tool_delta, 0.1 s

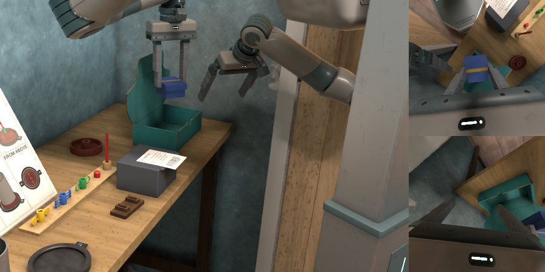R 81 425 1392, -26 83 50, -89 0 -46, 128. L -70 371 1306, 2 100 0, -88 2 -48, 63. Base. Camera 575, 2 37 93, 100 -6 0

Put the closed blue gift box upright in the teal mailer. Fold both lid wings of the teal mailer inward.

R500500500 L474489505500499474494 B500500500
